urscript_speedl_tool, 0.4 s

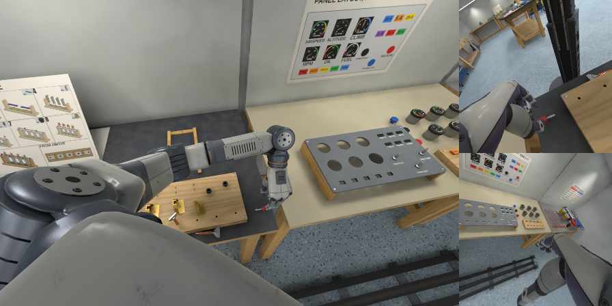R 580 143 -54, 0 100 0, 56 0 83, 96, tips 15 -12 123, 21 106 124, 4 106 125, -13 107 122, -28 104 102. L 119 628 289, -19 98 -4, -22 0 98, 14, tips 15 -26 125, 15 -67 126, 7 -43 74, -10 -40 66, -21 -39 60. Base. Camera 699, 0 79 62, 100 0 0

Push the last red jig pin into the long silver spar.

speedl(in_tool([0.000, 0.000, 0.000, 0.00, 0.00, 0.00]), a=5) # right
rq_move(0) # right
set_thumb([0.000, 0.000, 0.000]) # right
set_index([0.000, 0.000, 0.000]) # right
set_middle([0.000, 0.000, 0.000]) # right
set_ring([0.000, 0.000, 0.000]) # right
set_little([0.000, 0.000, 0.000]) # right
speedl(in_tool([-0.048, -0.006, 0.014, -0.01, 0.03, 0.05]), a=5) # left
rq_move(218) # left
set_thumb([0.000, 0.000, 0.000]) # left
set_index([0.000, 0.000, 0.000]) # left
set_middle([0.000, 0.000, 0.000]) # left
set_ring([0.000, 0.000, 0.000]) # left
set_little([0.000, 0.000, 0.000]) # left
set_base([0.000, 0.000, 0.000])
